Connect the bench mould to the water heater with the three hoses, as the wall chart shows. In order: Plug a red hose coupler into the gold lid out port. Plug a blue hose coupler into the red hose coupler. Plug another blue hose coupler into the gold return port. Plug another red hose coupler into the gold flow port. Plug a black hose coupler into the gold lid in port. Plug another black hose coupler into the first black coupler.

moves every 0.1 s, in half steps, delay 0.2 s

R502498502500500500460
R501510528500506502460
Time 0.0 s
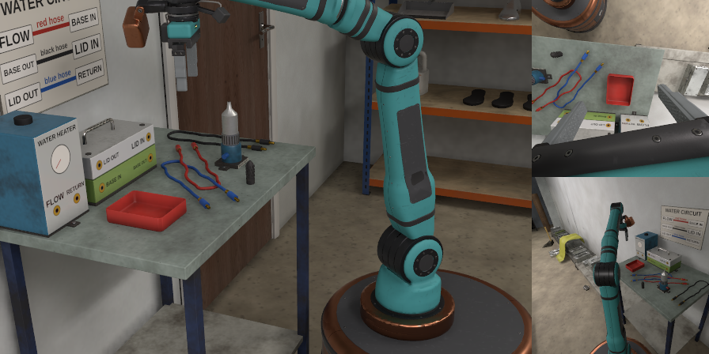C522 R457598623500600500492500400110

R497528568500516506460
R496544604502524510460
R493552618502528512471
R493558620504530512500
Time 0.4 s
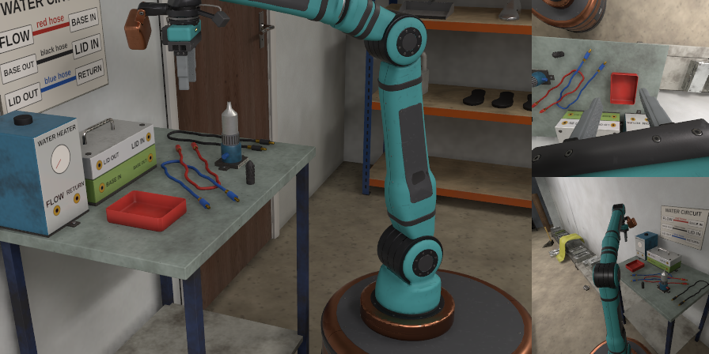C522 R456601629498600500486500401047

R491560620504530512500
R493558622506530512500
R493558620506528512500
R491558620506528512500
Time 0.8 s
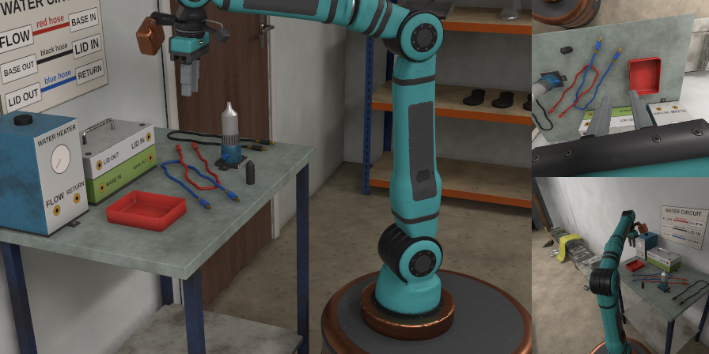C522 R454613653491600503466499406028

R491558620506530510500
R489560620508530510500
R489560620508530510500
R489560618508530510500
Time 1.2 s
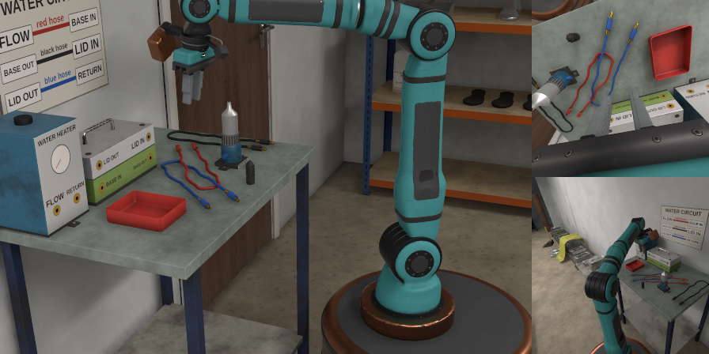C522 R452624674486599508450500413028

R489560618510530510500
R487562618510530510500
R487564618510530510500
R485564618510530508500
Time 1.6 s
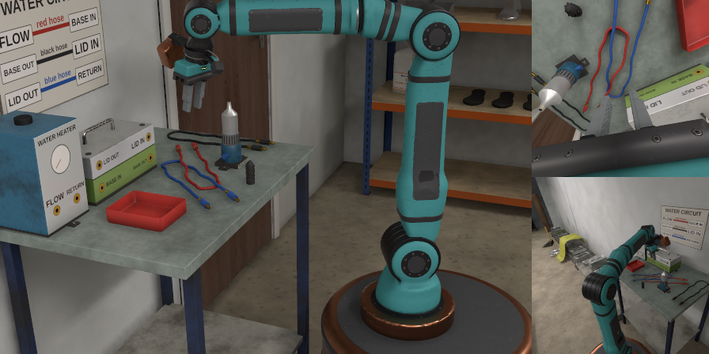C522 R450635694482597515435500424028

R485564616510530508500
R483564615512530508500
R483564613512530508500
R484564611512530506500
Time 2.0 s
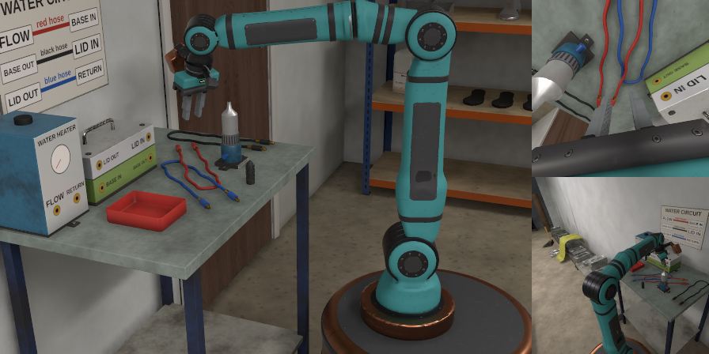C522 R447647715481595523422499437028

R486564610512530506500
R488562606512530504500
R490558604512530506500
R496554596512530504500
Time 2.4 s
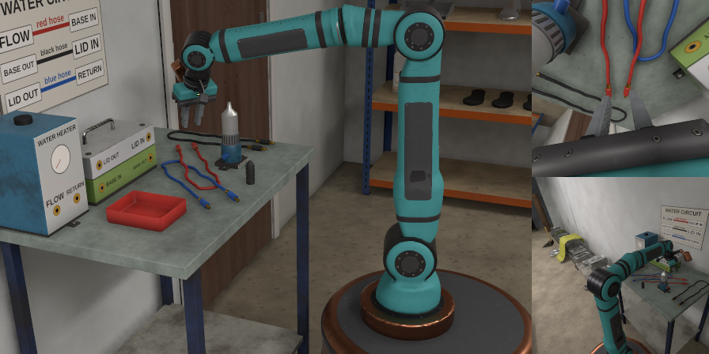C522 R444657732482593531413500450028

R507548586514530505500
R512532563512524502500
R509516534508514502500
hold
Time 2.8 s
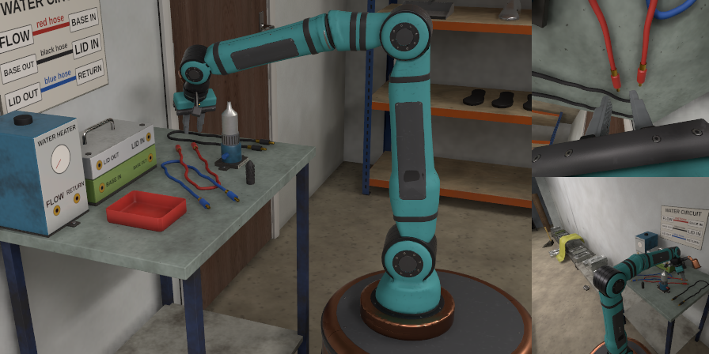C522 R444667749486591540406500467028

hold
hold
hold
hold
R504496498
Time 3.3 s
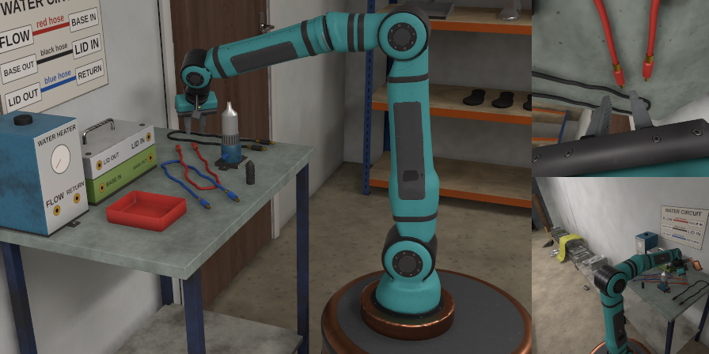C522 R444668751487590543404500471028

hold
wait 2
R500502498
R498524490502502500500
R497548484
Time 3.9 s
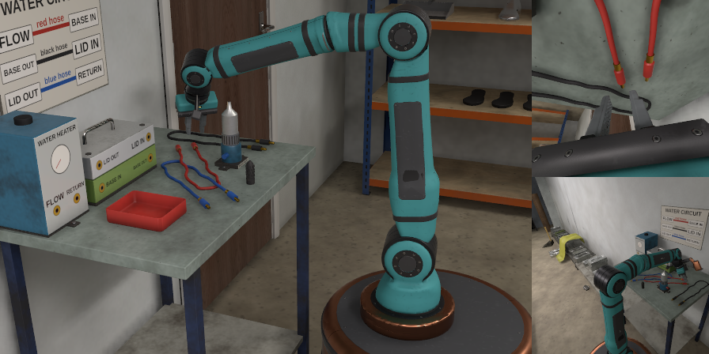C522 R445668751487590543404500471028

R497556484502502500500
R500546492
R502528496
R502514498
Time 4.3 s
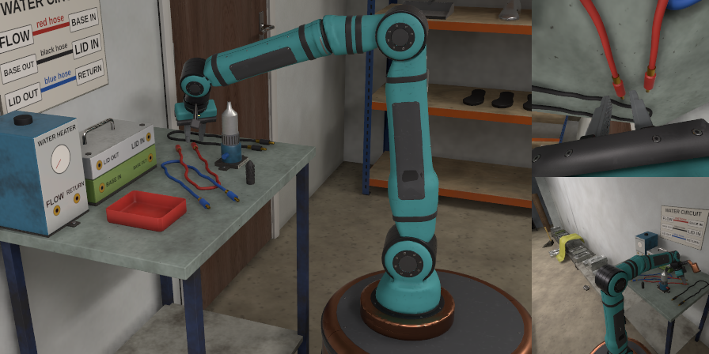C522 R444676749488589544404501472028

R502506498
hold
R502498500
R502496500500500500472
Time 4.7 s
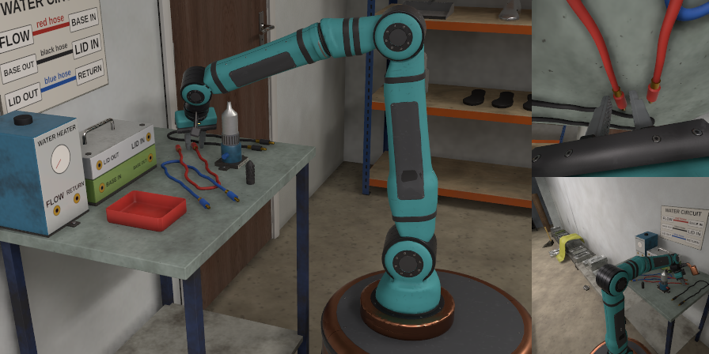C522 R444679749487589544404500472028

hold
hold
hold
hold
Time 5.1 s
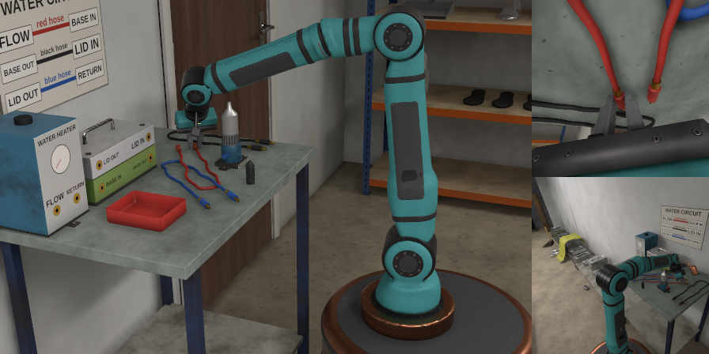C522 R444679749488589544404500472014

hold
R493456484502496500500
R485418465502490500500
R474392439502486500500
R467398423500486500500
R460408408500486498500
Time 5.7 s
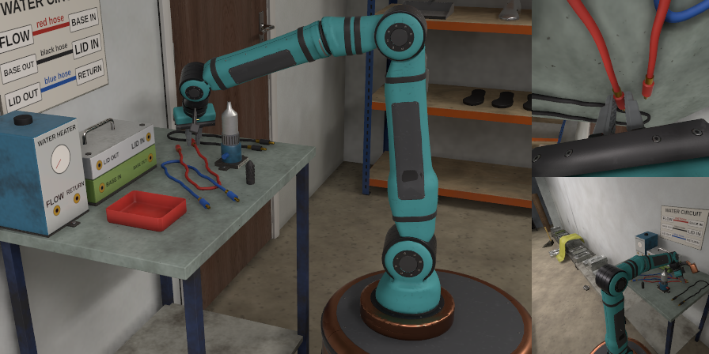C522 R443673747487589544405501469014

R456418404498486498500
R454422400498486498500
R454426398498486500500
R454428396500486500500
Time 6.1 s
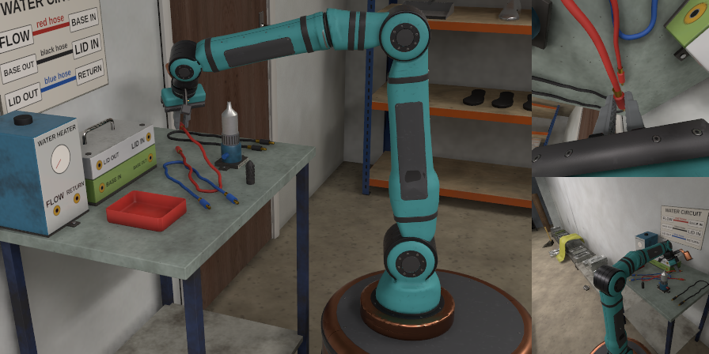C522 R435655730483589543408502460014

R454430396500486498500
R452432394500486498500
R452434392498486498500
R452436390498486500500
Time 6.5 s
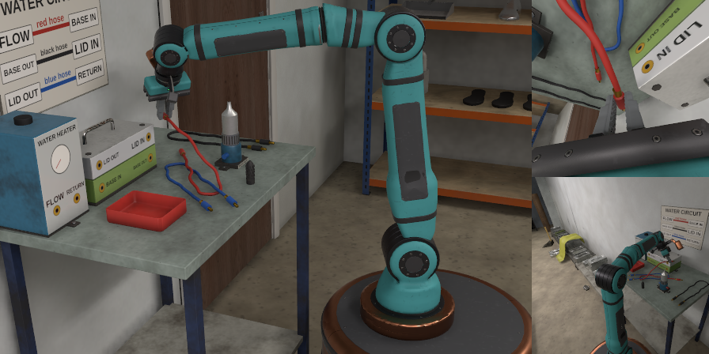C522 R426642711480589542412503452014

R452442390498486500500
R452448388500484498500
R455456384500482498500
R459468380500478498500
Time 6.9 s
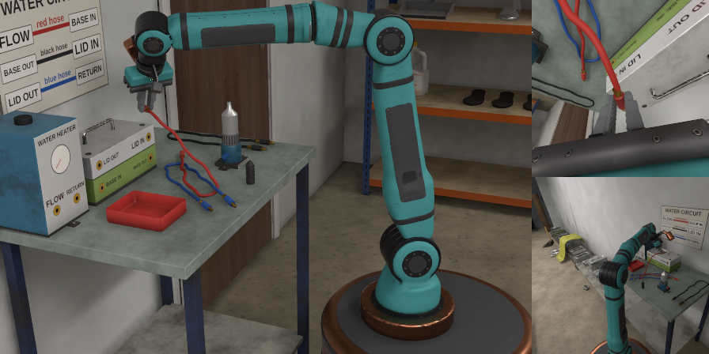C522 R418631692477589540417503445014

R463488378500474498500
R473518385498470498500
R482552393498466498500
R497582416498466500500
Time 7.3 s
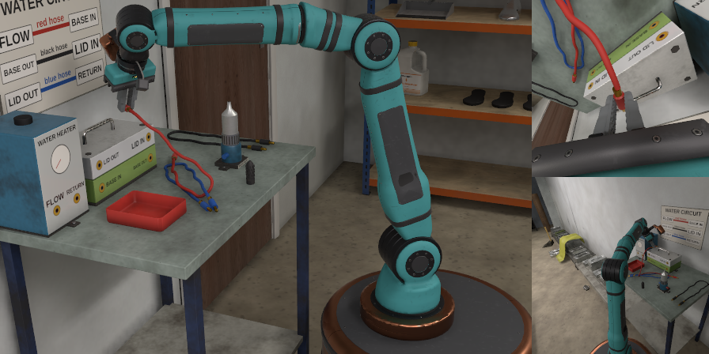C522 R410627670474589537425506434014

R511602436500466500500
R516612457500470500500
R515614469500472500500
R507612476498474500500
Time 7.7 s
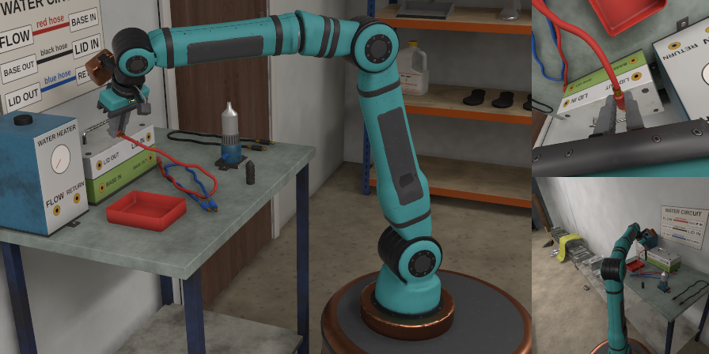C522 R409642655467589532441507420014

R501608484498476498500
R490600492498480498500
R482588501500482498500
R484558505
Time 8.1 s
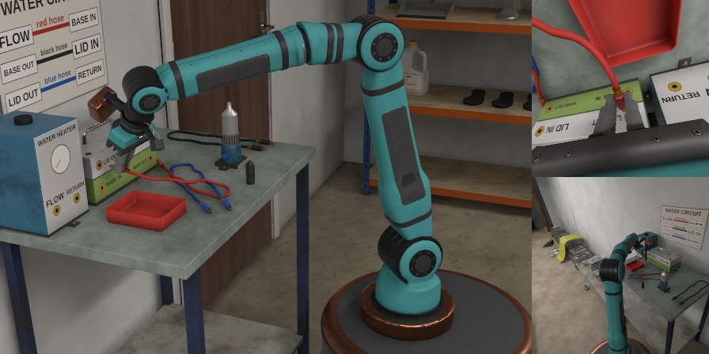C522 R410659651463589527453507412014

hold
hold
R502500502
hold
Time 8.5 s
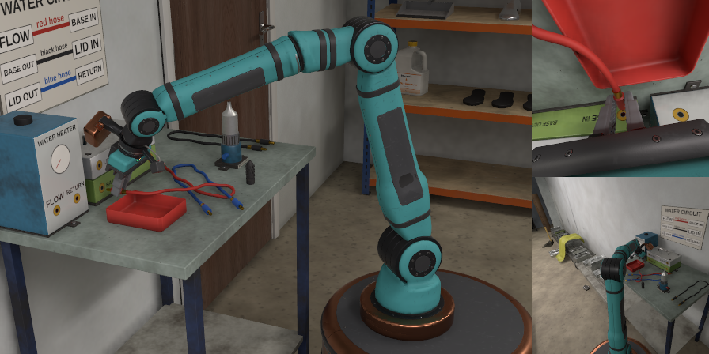C522 R407671651462590524460507409014

hold
R500500506500500502500
R496500510500500504500
R493500514502500506500
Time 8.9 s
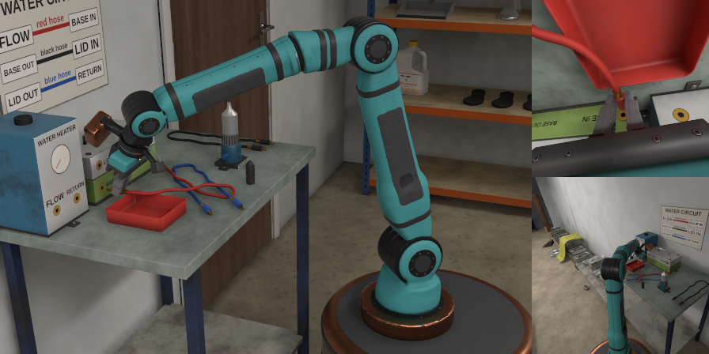C522 R407672651462590524460508409014

R491500514502502506500
R492496512
R492496510
R490498508500500502500
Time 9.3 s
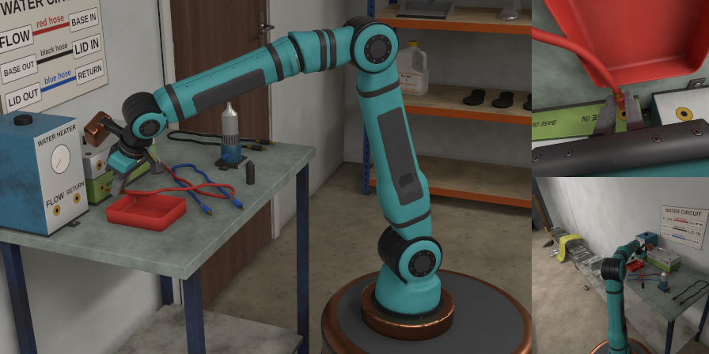C522 R406672653460588524460507409014

R490498508
R490498508
R490498508
R486498507502500502500
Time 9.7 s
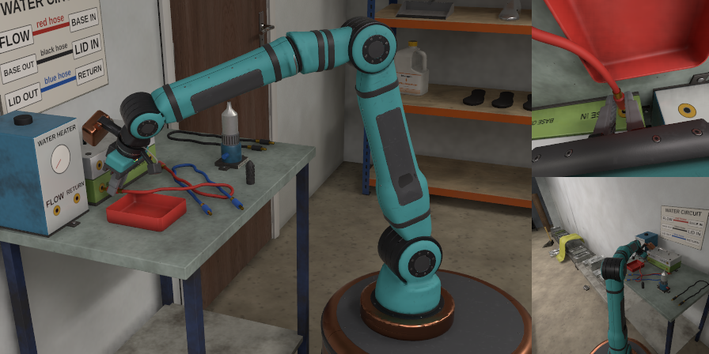C522 R404672654459588524460507409014

R482498509
R478498511
R475500513
R500500502500500502500
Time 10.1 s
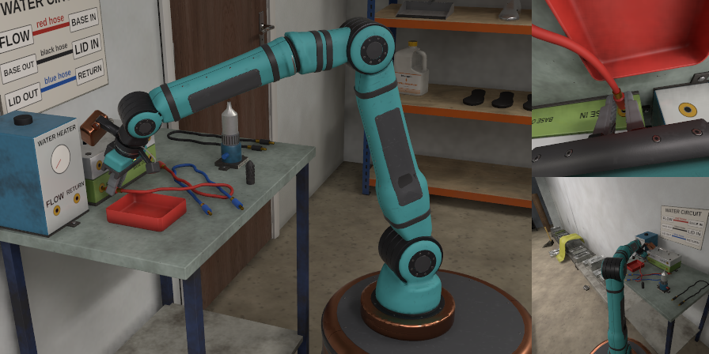C522 R403672654460588525460508409014

hold
R504502502
R502500504500500502500
hold
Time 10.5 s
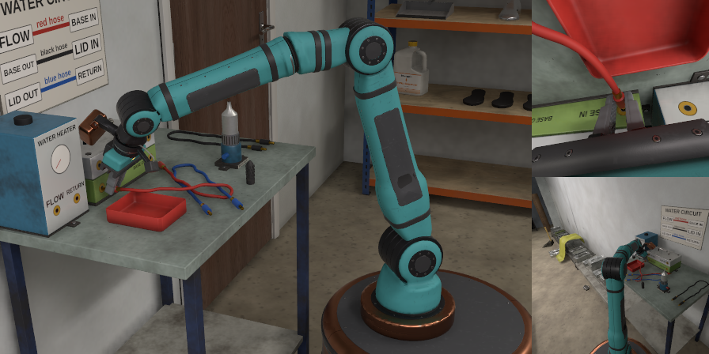C522 R403672654460588525460507409014

hold
R508500498502502504500
R514500491504502504500
hold
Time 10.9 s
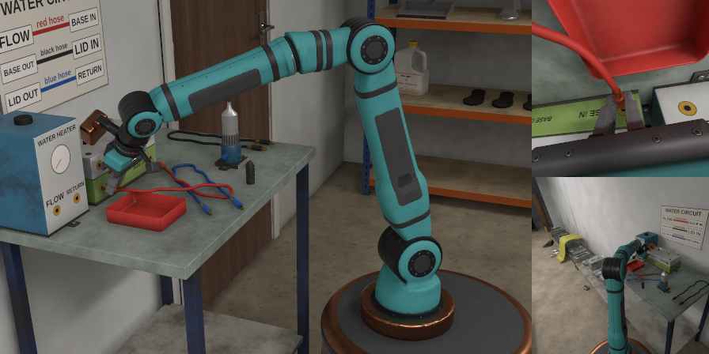C522 R403672654459588524460507409014

R510496494502500502500
R504498500
hold
hold
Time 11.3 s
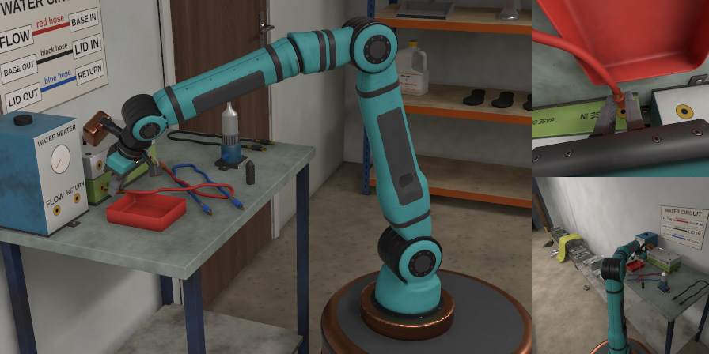C522 R405672653458587526460508409014

hold
hold
R504496502
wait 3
R502496502500500502500
R500494504504498510500
R498494508507498518500
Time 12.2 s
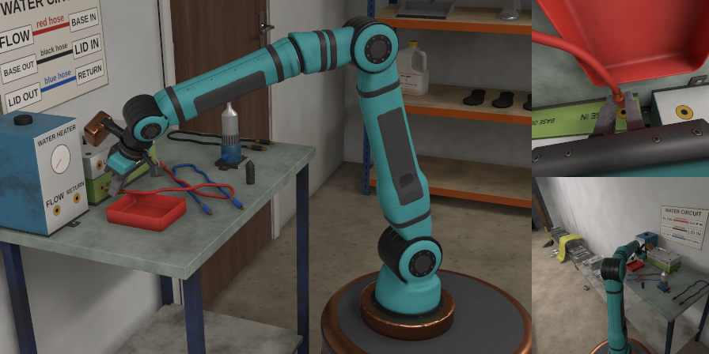C522 R405672653458587526460508409014

R496494510507498518500
R494498510
R490498508
R488500508
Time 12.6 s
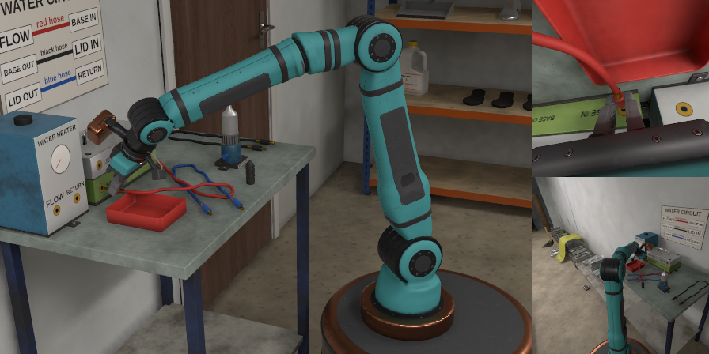C522 R404672654450582528460507409014

R488498508
R488498508
R488498508500500502500
R486498509
